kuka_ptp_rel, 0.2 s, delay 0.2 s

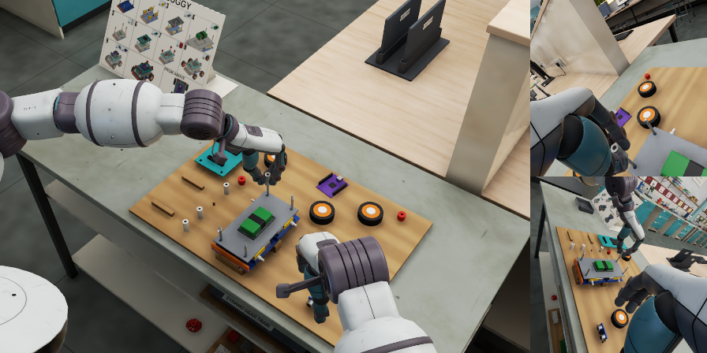R joints 146 72 -79 122 103 -72 9, 633 -250 990, 0 0 -100, 71 70 0, 85, tips 21 6 153, 34 110 155, 9 111 155. L joints 141 39 -92 97 78 -57 34, 868 43 897, 6 -5 -100, -86 51 -7, 1, tips 21 -47 153, 34 -69 155, 9 -67 154. Torso joints 200. Base. Camera 111 -545 1905, 54 42 -72, 61 -79 0

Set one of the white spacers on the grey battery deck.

R: GRIP(84.4)
L: PTP_REL {A1 -1.25, A2 0.26, A3 -0.09, A4 0.34, A5 -1.14, A6 0.96, A7 0.47}
L: GRIP(0.0)
